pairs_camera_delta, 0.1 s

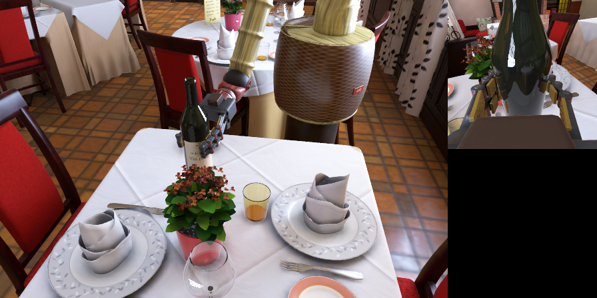R -83 -11 885, -44 71 -55, -88 -25 40, 69. Camera 712, -1 -82 -58

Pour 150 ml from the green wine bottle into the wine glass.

position x=+35 y=-15 z=-27 rotation rx=-0.4 ry=-1.9 rz=-2.6 grip=-10
